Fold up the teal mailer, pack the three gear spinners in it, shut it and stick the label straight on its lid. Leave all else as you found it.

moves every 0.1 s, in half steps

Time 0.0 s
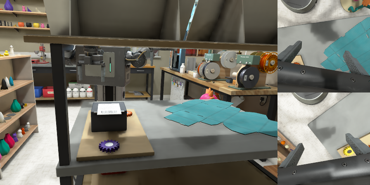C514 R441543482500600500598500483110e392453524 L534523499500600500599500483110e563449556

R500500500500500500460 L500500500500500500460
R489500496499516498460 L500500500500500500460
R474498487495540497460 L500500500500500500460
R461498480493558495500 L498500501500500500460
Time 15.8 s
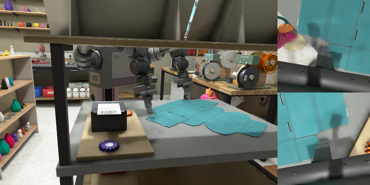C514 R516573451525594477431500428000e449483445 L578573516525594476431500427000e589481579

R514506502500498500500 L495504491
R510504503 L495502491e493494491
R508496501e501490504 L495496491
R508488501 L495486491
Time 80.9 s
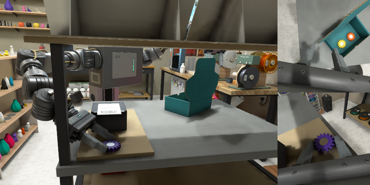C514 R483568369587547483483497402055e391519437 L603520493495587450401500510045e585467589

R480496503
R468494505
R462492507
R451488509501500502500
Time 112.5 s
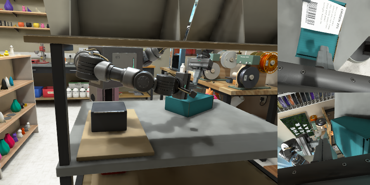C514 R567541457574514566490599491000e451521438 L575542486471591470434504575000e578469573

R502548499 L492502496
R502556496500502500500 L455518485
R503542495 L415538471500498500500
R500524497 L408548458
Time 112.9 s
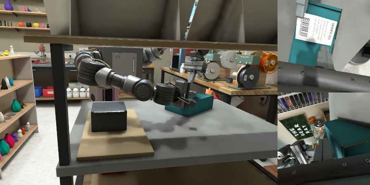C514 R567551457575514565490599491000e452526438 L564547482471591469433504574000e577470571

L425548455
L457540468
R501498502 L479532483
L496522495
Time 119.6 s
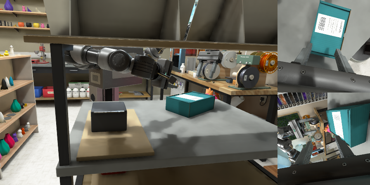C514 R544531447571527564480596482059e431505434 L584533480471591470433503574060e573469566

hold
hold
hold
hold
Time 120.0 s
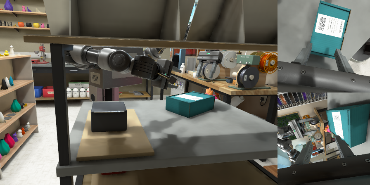C514 R544532447571527564479596482059e431505434 L584533480471591470433503574060e573469566

hold
hold
hold
hold
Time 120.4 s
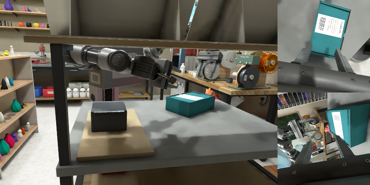C514 R544532447571527564480596482059e431505434 L584533480471591470433503574060e573469566

hold
hold
hold
hold
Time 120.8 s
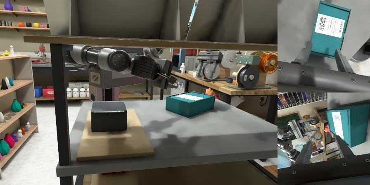C514 R544532447571527564480596482059e431505434 L584533480471591470433503574060e573469566

done
